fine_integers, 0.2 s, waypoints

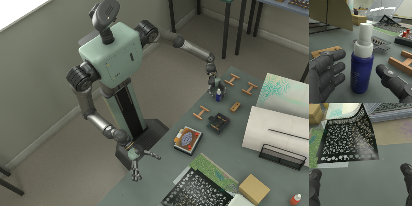R 539 -242 962, 82 5 -58, 7 -100 0, 126, tips 0 -76 145, 23 99 133, 0 74 146, -23 102 129. L 436 472 828, 80 -59 -13, -59 -81 1, 50, tips 0 35 145, 23 -33 147, 0 -33 147, -23 -33 147. Base. Camera 1108 -444 2293, -52 31 -80, 66 73 -15
53865,-24169,96213,-27630,-964,-14327,12610,0,-7563,14488,2303,9875,13256,0,7425,14636,-2303,10248,12899,43587,47220,82850,19938,-6413,17410,5017,0,3479,14483,2303,-3277,14703,0,-3308,14680,-2303,-3297,14695,0,0,0

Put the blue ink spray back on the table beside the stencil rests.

53865,-24239,96257,-27628,-964,-14330,12610,0,-7570,14482,2303,10231,12920,0,7418,14641,-2303,10252,12894,43664,47089,82824,19937,-6412,17410,5055,0,3487,14473,2303,-3253,14698,0,-3286,14676,-2303,-3274,14690,-2,7,-2
